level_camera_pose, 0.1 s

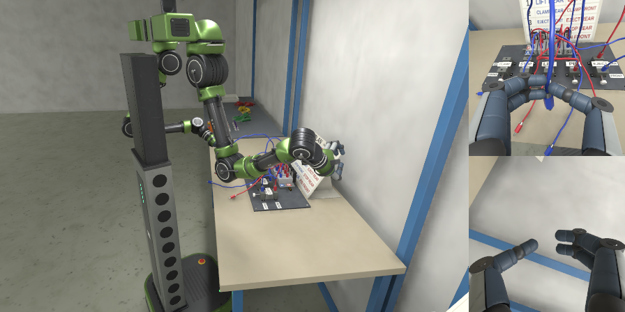R 377 387 855, 74 16 66, -15 -91 39, 24, tips 0 -21 130, 12 20 130, -12 20 131. L -20 582 1420, 82 54 20, 13 17 -98, 1, tips 0 10 129, 12 -8 130, -12 -8 130. Base. Camera 804, 0 40 91, 100 0 0
R594597464574516566485409539024t500500500i500500500m500500500 L495646605582554520513517402001t500500500i500500500m500500500 B500500500

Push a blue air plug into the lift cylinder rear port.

R594597464574516566485409540024t500500499 L506644607590536524518519404000t500488492i500508496m500507496
